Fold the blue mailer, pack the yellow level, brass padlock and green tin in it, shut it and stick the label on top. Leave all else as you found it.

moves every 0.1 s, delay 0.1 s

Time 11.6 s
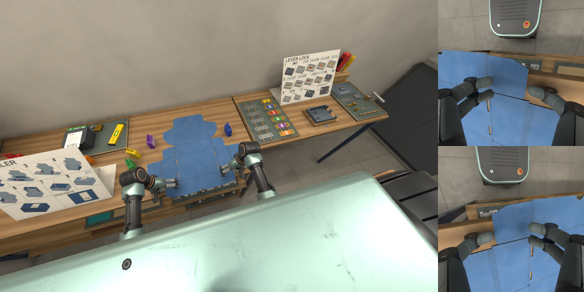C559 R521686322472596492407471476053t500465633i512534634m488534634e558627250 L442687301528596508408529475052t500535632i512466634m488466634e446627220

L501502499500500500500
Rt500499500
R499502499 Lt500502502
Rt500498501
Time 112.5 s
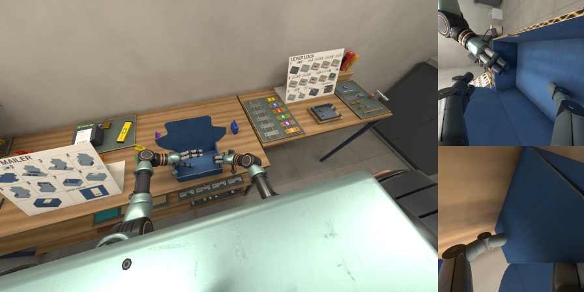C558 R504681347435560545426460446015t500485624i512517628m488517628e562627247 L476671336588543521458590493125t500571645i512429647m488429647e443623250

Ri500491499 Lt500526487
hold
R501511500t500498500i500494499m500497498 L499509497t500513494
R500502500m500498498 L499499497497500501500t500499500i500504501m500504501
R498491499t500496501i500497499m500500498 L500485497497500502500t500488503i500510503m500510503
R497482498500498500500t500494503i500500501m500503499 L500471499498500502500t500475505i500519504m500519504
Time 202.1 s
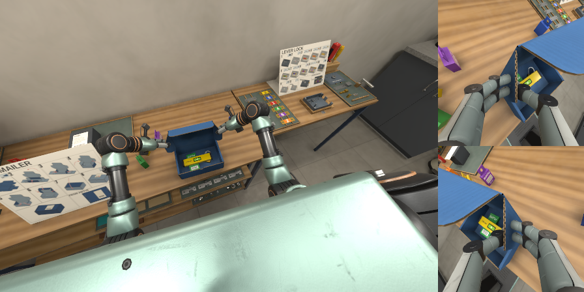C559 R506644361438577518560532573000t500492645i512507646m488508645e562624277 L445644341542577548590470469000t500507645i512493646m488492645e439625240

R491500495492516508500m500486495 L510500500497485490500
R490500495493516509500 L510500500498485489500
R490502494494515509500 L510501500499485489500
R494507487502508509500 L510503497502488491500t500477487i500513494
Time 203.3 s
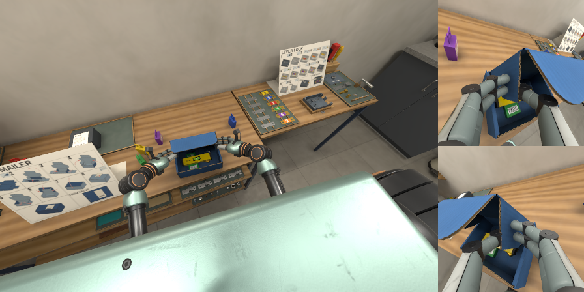C559 R505650349429544555569534564002t500490646i512508646m488511646e568626241 L452650334529551581592461491002t500508646i512489645m488487647e458625211

R501524491517496505500 L507515491516503503500
R500525493517495504500 L506515492516504505500
R501525494516495503500 L505514495515504505500
R501525495517496502500 L503514496515504506500
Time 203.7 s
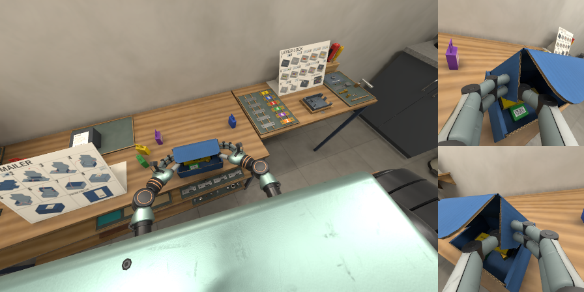C558 R506656345426524562567519572002t500490646i512508645m488510646e570624235 L454656330526533591595473482002t500507646i512489645m488487647e461623202

R500525497517496502500 L503515497515504506500
R500520499512496501500 L502516498515504507500
L502515499515504507500m500522490
L501511500511503505500
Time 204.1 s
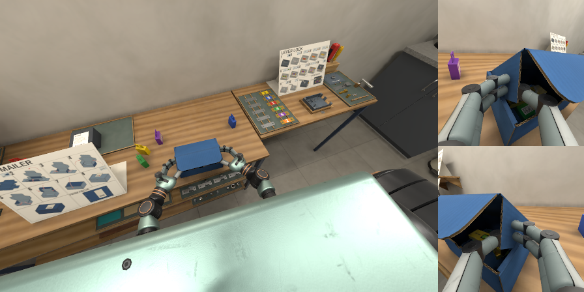C558 R507662343425507565566505575002t500490646i512508645m488509646e570624236 L454662327525515596597489477001t500507646i512490646m488488647e459623201

hold
hold
hold
R499502499t500515493i500489496m500489496
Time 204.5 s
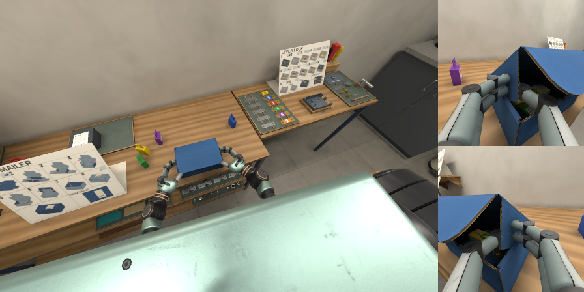C559 R507664343425506565566504575002t500490646i512508645m488509646e570625236 L454664326524507597597495476001t500507646i512490646m488489647e458623202

R499501498499498500500t500504498i500497499m500497499
R499500496t500499500i500501500m500501500
R499499495499498499500
R499498496t500499500i500501500m500501500
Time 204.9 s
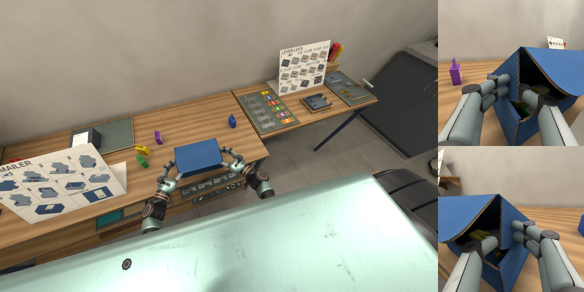C559 R507664342425507566566504575004t500488646i512509645m488510646e570624235 L454664326525507597597495476001t500507646i512490646m488489647e458623201

R500498496500499500500
R500498497t500493499i500507500m500506499
R500497496t500495499i500506501m500504500
R503497489t500491499i500513501m500511500
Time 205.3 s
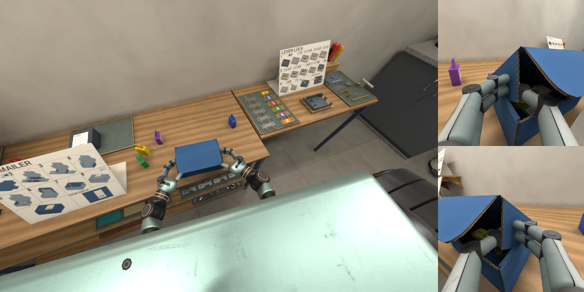C559 R508663340425507565566505575010t500486646i512512645m488513646e570624233 L454664326525507597597495475000t500507645i512490646m488489647e458623201

R508499481t500496500i500506501m500506500
R514499476t500494500i500506500m500506500 Li500514495
R520499477t500496500i500503500m500504500
R530498486t500496500i500504500
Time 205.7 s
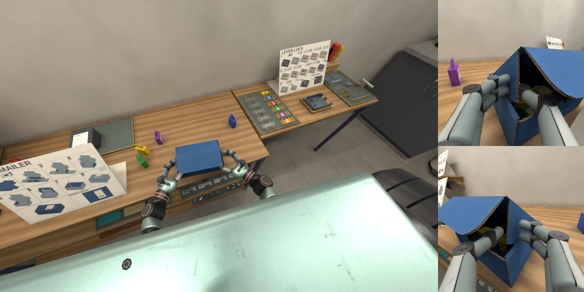C559 R511662334424507565565504576026t500478646i512522646m488522646e573622228 L455664326526507596597495474000t500507645i512491646m488490647e458623202

R535495496501499500500t500496500i500504500m500504500
R526490501504491499500
R512484504507482498500t500496500i500504500m500504500
R499475508510474496500m500503500
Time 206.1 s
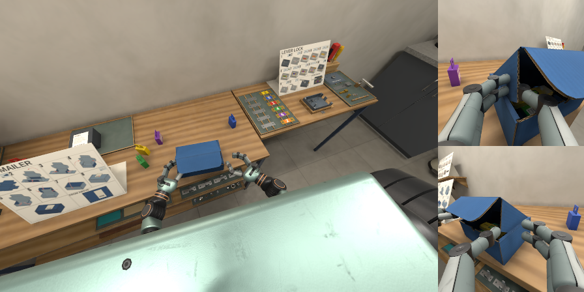C559 R522660330421507561561502579036t500473646i512526646m488526646e587618227 L454664326526507596597495474000t500507645i512491646m488490647e457624202

R491470510512471495500t500496500i500504500m500504500
R482467509512469493500t500496500i500504500m500504500
R474469508512469491500t500496500i500504500m500504500
R467477504510468489500t500496500i500504500m500504500
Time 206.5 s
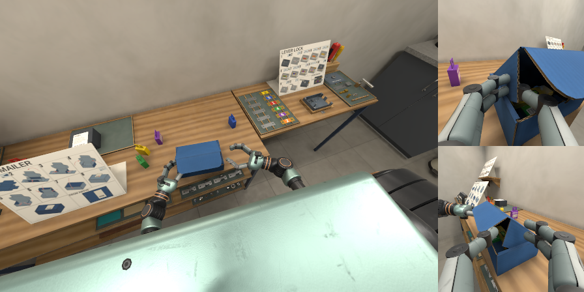C559 R519649333404506526525485596044t500469646i512530646m488530647e595619245 L454664326526507596597495474000t500507645i512491646m488490647e457624202

R463487499507469488500t500497500
R465497496503472488500i500502500m500502500
R472505496500478490500
R480508498500487494500
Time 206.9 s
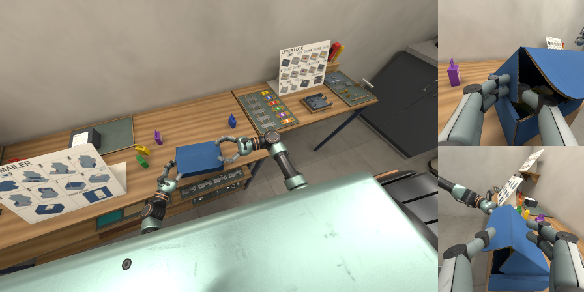C559 R505643332404521484479474594052t500465646i512534646m488534646e581624265 L455664326526507596596495474000t500507645i512491646m488490646e457623201

R486510501500495497500
R489511502500499499500
R489510502
R493506501
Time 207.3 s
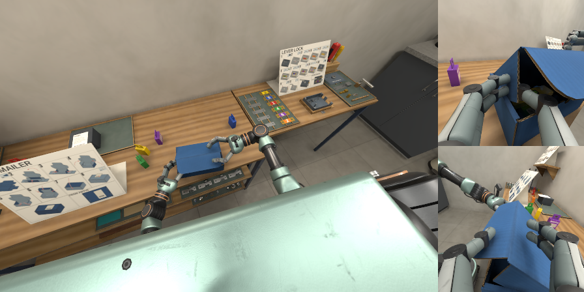C559 R498648332407526473466477591052t500465646i512534646m488534646e571625271 L455664326526507596597495474000t500507645i512491646m488490646e457623201

hold
hold
hold
R502500494502504501500 L500499499500503500500t500489495i500507498m500510496
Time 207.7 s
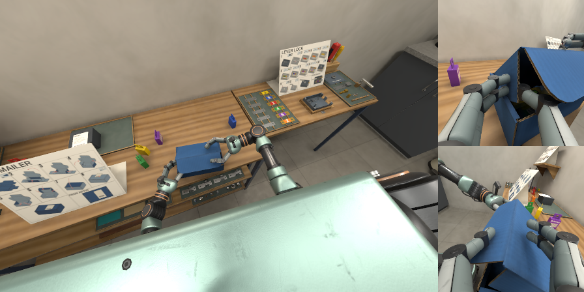C559 R496649333407526473466477591053t500464646i512534646m488534646e569625272 L455664326526507596596495474000t500507645i512491646m488490647e457623201

R503501490504507501500 L500498498500505500500t500499500i500501500m500501500
R503501491 L501497498500506500500t500501500i500498500m500498500
L501496498500506500500i500500499m500500499
L500496499500505500500t500500499i500499500m500500499
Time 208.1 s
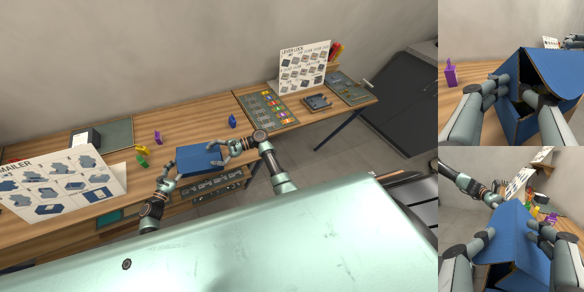C559 R497650330406527479472473592053t500464646i512534646m488534646e571626266 L455664326530507595595495470003t500509647i512490647m488488647e455624201

L500496499500504500500t500499499i500501500
L500496498t500510499i500492500m500492500
L500496496t500507499i500495500m500495500
L502498487t500512499i500489500m500490500
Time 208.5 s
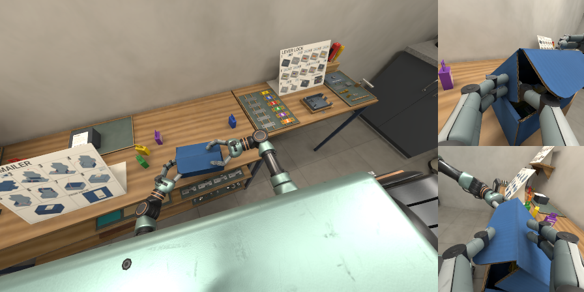C559 R497650330406526479472473592053t500465646i512534646m488535647e572626266 L455663325536507593593495465008t500512646i512487647m488486647e453624201

L502498478t500504500i500496500m500497500
L499499472t500506500i500495500m500496500
Rt500499500 L493498471t500505500i500496500m500496500
L481498474i500496500
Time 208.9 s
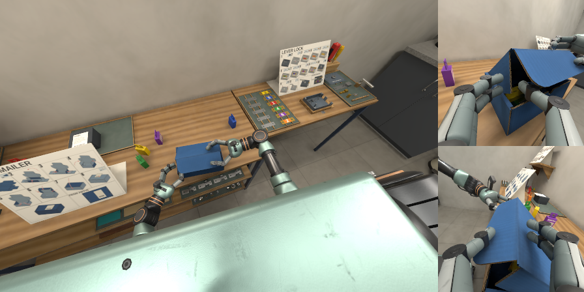C559 R497650330406526479472473592053t500465646i512534646m488535647e571626266 L455662318536508593593495465025t500521645i512479647m488479647e453622195

L471496479500501499500t500501500i500499500m500499500
L474495491497502497500
L484495503493504495500t500497500i500503500m500504500
L491495514489506493500m500503499
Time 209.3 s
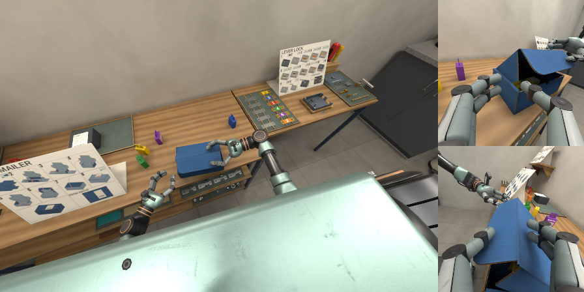C559 R497650331406526479472473592054t500464646i512534646m488535647e572626266 L446661309537509592593493463032t500525645i512476647m488476647e442618188

L493495521487508492500t500492498i500507498m500507498
Rm500498500 L493495528485508492500t500498500i500501500m500501500
Rt500501500 L494496533484507492500t500495499i500504499m500504500
L495496537481506492500t500500501i500501501m500501501
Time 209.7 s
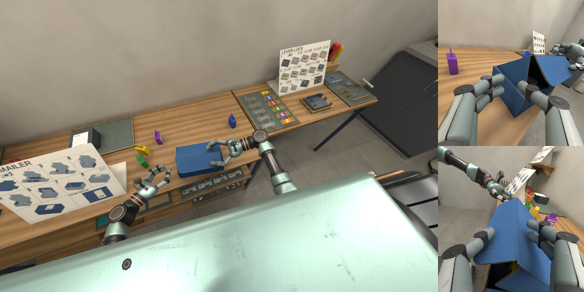C559 R497650331406526479472473592054t500464646i512534646m488535647e571626266 L442660318548520585587476456021t500519644i512481646m488481646e433621195

L496495541479506492500t500497501i500503501m500504501
L496494545475505493500i500503501m500504501
L497494546473504493500t500496500i500505500m500505500
L497495546472503494500t500495500i500505500m500506500
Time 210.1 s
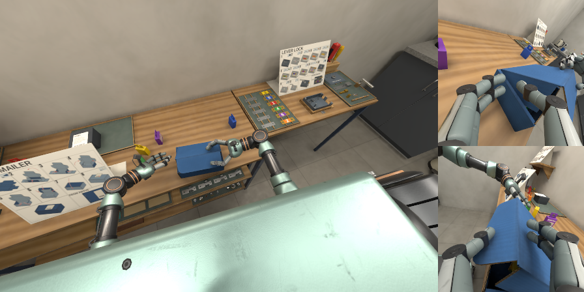C559 R497650330406527479472473592053t500464646i512534646m488535647e572626266 L441658335559537572579454460017t500517645i512483647m488484647e428625217

L498494547470502495500i500505500m500506500
Rm500498500 L500495544469501497500t500496500i500505500m500505500
L503495540470501498500t500496500i500505500m500506500
L507496532473501498500t500496500i500506500m500506500
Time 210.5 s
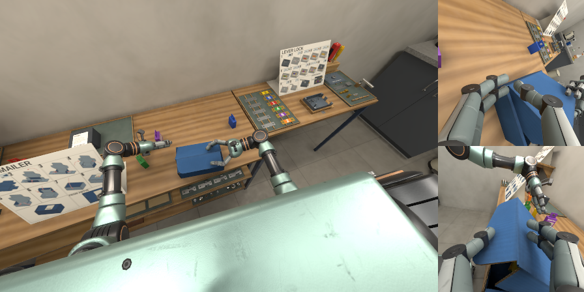C559 R497650330406527479472473592053t500464646i512534646m488535647e572626265 L440658354565559549573435481006t500512645i512489647m488490647e427620249

L512499524477501498500t500496501i500506500
L523507512487500500500t500496500
L534512506t500495498i500504498m500505498
Rt500502500 L539516503t500490495i500508496m500508496
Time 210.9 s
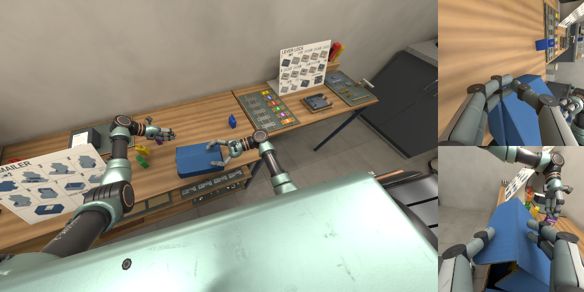C559 R497650330406526479472473592053t500464646i512534646m488534647e572626265 L446658364567569527571430502000t500507646i512495647m488496647e430608272

L538516503t500485492i500512494m500512494
L532517502500500500500t500488494i500510496m500509495
L524517499t500495498i500504499m500504498
L518516496t500500501i500500501m500501500
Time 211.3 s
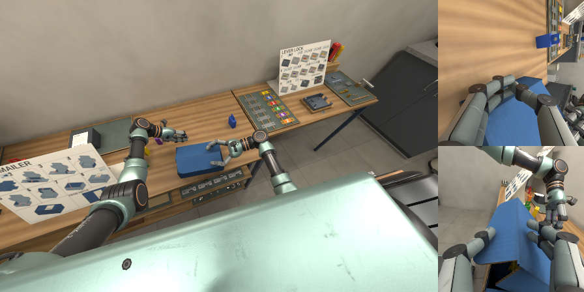C559 R497650330406526479472473592053t500465646i512534646m488535647e571626265 L461666365567570527572430503000t500504644i512498645m488498646e439609273

R500499499t500500499 L513513493t500501500m500499500
L509508490i500500499
L506503489i500500499
L503500492t500497499i500501499m500502499
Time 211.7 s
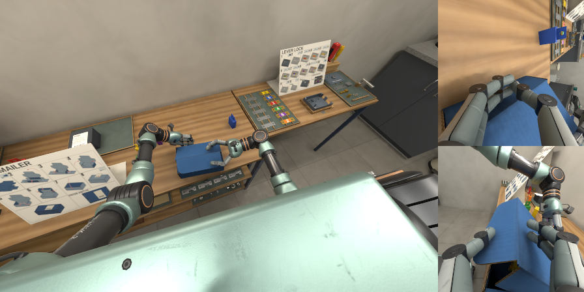C559 R497650330406526479472473592053t500465645i512534646m488535647e572626265 L467672363567570527572430503000t500506645i512497646m488497646e443611272

hold
Rt500501500m500498499
hold
R500500499502500500500
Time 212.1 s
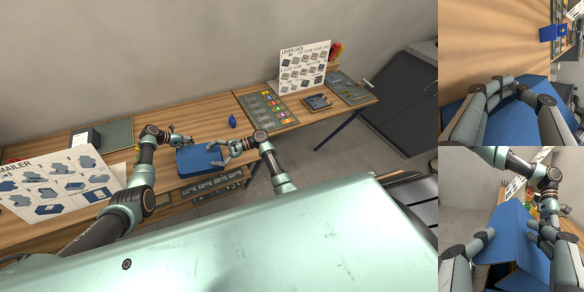C559 R497650330406526479472473592053t500464645i512534646m488534646e572626265 L468672362567570527572430502000t500505645i512497646m488496646e443612270

R499503501507499502500t500501501m500499500
R498507503512497503500
R497509506512497503500
R497510508509498501500
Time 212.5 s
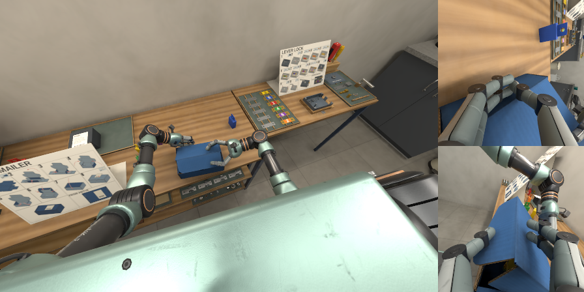C559 R497652331406526480471462588052t500465646i512534646m488533646e571626266 L467672362567570527572430502000t500505645i512497646m488496646e443612270

R497512507505499501500m500500501
R498513504503499501500m500501500
R499514500505499501500m500501500
R500514496507499501500
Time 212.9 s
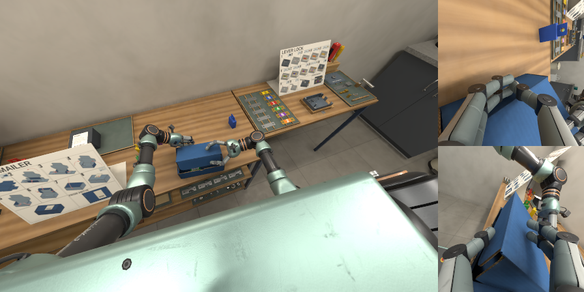C559 R496657334406526479469455584053t500464646i512534646m488534647e569626269 L467672362567570527572430502000t500505645i512497646m488496646e443612270

R501512493506499501500
R501509492501500500500
R502506493493502498500
R502504493486504497500
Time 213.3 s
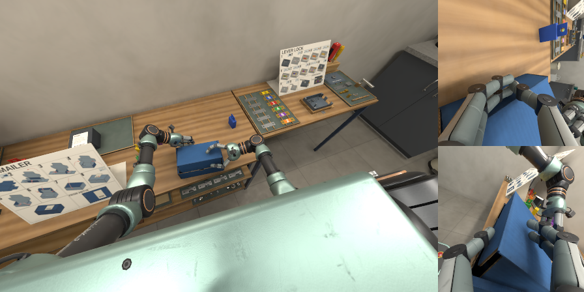C559 R496662331406526480469451582056t500463646i512534646m488538647e569626268 L467672362567570527572430502000t500505645i512497646m488496646e443612270

R502504494482505496500i500499500m500498500
R503505494481505496500i500501500m500495500
R503507495483504496500m500494500
R503509495485504496500t500500499m500493499
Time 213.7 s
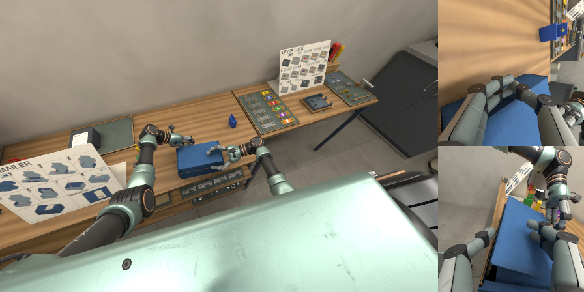C559 R497663330405526480473473593055t500465646i512534646m488539647e569626267 L468672362567570527572430502000t500505645i512497646m488497646e444612270

R503510496487504497500m500492499
R503510496489503497500t500499500m500492499
R502507497492502498500
Rm500494499
